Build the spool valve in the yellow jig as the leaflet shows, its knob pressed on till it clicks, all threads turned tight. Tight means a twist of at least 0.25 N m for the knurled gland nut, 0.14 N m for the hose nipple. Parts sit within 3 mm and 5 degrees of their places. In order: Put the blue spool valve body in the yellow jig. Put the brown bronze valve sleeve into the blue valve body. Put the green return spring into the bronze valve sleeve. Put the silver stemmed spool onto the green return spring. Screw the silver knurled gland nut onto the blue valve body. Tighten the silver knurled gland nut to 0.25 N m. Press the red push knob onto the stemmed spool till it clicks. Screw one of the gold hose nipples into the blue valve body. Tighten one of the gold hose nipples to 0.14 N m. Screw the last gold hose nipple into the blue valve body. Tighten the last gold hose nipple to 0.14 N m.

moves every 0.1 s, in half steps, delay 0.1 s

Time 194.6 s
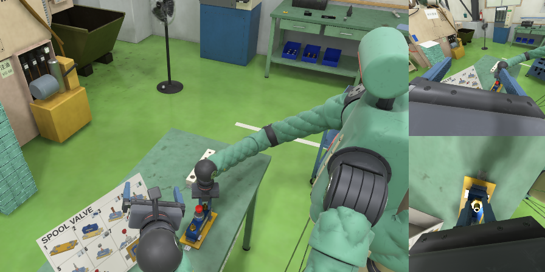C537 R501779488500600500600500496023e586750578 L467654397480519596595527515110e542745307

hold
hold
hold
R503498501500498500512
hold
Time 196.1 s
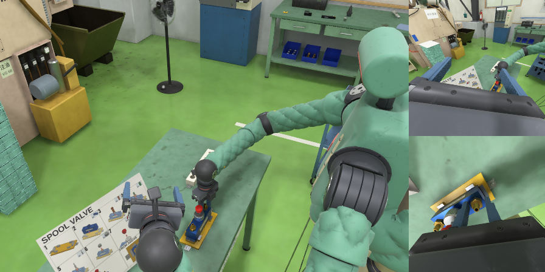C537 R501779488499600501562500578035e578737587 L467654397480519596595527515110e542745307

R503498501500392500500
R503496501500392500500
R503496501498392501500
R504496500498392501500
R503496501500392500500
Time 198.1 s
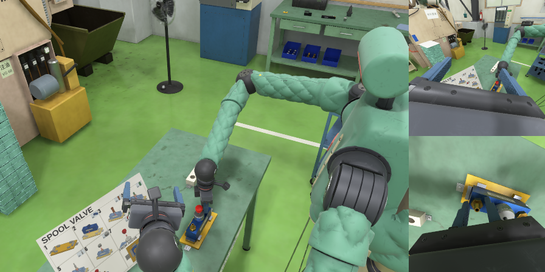C537 R501779488500600500525500403035e552682596 L467654397480519596595527515110e542745307

hold
hold
R504498503500500500484
R503498501
hold
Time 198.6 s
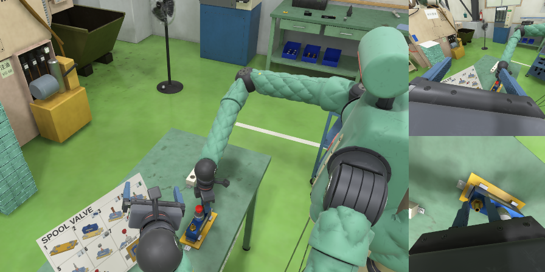C537 R501779488500600500530500405035e552681596 L467654397480519596595527515110e542745307

hold
hold
hold
R503498501500524500500
R503498501500564500500
R503498501500592500500
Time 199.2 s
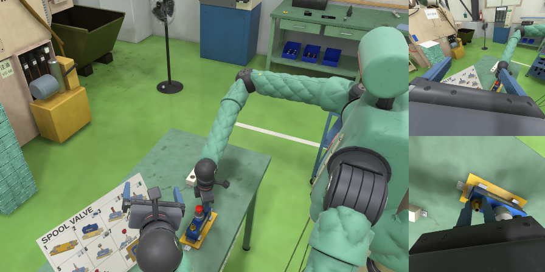C537 R501779488500600500516500401023e552682596 L467654397480519596595527515110e542745307

R503498501500602500500
R503498501500604500500
R503498501500602500500
R503498501499604498500
R504498503499604498500
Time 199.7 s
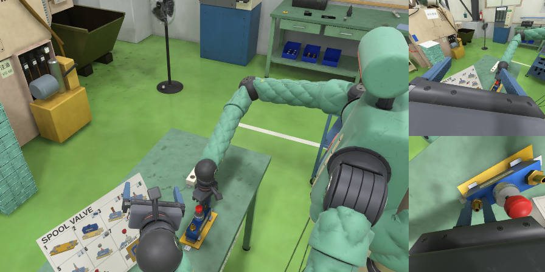C537 R501779488499600500429500429023e557693597 L467654397480519596595527515110e542745307

R504498503500604500500
R504498503500602500500
R504498503500604500500
R504498503500602500500
R504498503500602500500e515542490
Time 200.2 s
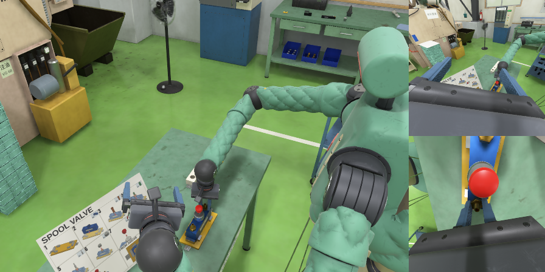C537 R501779488500600500402500518023e562706597 L467654397480519596595527515110e542745307

R504498503499604498500
R504498503499604498500
R505498502500602500500
R505498502500602500500
R505498502499604498500
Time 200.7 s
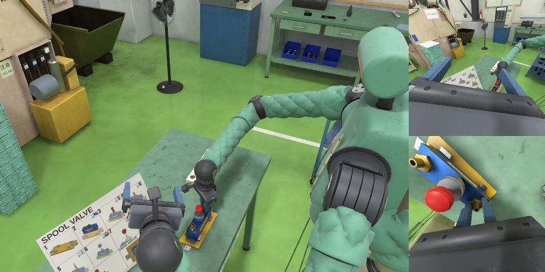C537 R501779488499600500459500591023e568718595 L467654397480519596595527515110e542745307

R505498502499592498500
R505498502500572500500
R505498502500560500500
R505498502499556498500
R505498502499556498500
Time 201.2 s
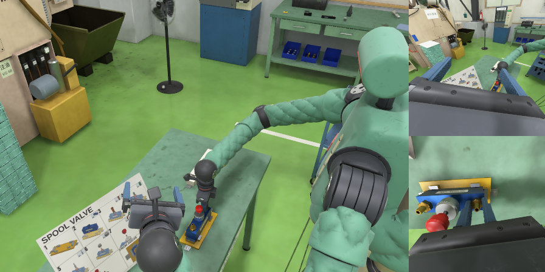C537 R501779488499600500535500594023e575731590 L467654397480519596595527515110e542745307

R505498502500558500500
R505498502500546500500
hold
hold
hold
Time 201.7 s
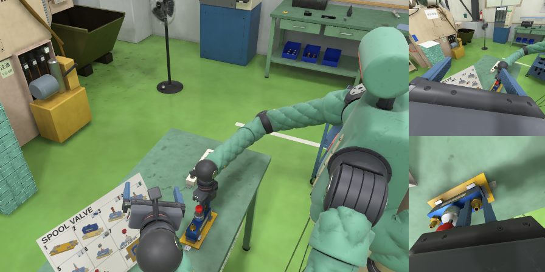C537 R501779488499600500561501579025e578735588 L467654397480519596595527515110e542745307

R504498503500502500514
hold
hold
hold
R502492499
R502482499
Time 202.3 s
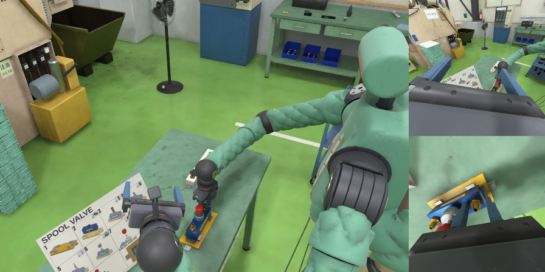C537 R501779488499600500562501579039e578735588 L467654397480519596595527515110e542745307

R502462499
R503440501
R507424501500494500500
R514410502500482500500e460434522
R526406503500464500500e456406538
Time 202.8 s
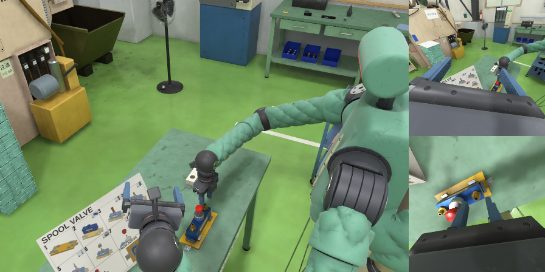C537 R502765488499600500559501581039e575731589 L467654397480519596595527515110e542745307

R537410506500446500500e469414536
R543422505500436500500
R543438505499434498500
R537456506501444497500
R526474503500462500500
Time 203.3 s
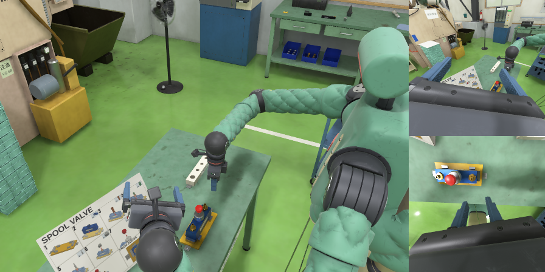C537 R511745489499600500511500599039e569711599 L468654397480519596595527515110e542745307

R516488501500478500500
hold
hold
R503496501
hold
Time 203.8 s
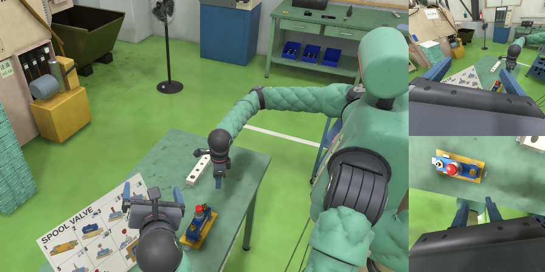C537 R514743489500600500497500600039e568708601 L467654397480519596595527515110e542745307

hold
hold
hold
hold
hold
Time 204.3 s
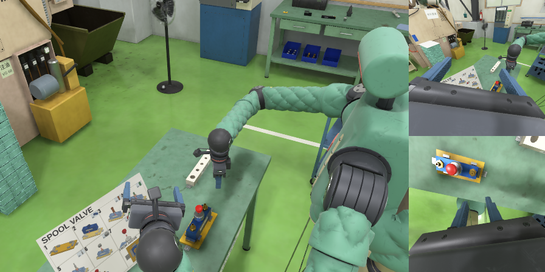C537 R514743489500600500497500600039e568708601 L467654397480519596595527515110e542745307

hold
hold
hold
hold
hold
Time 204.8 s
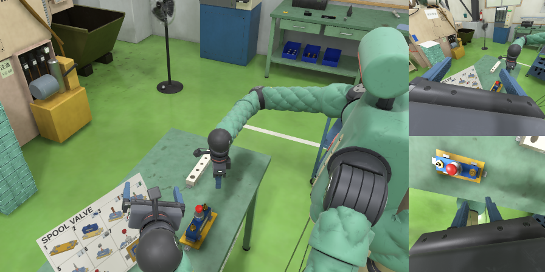C537 R514743489500600500497500600039e568708601 L467654397480519596595527515110e542745307

done
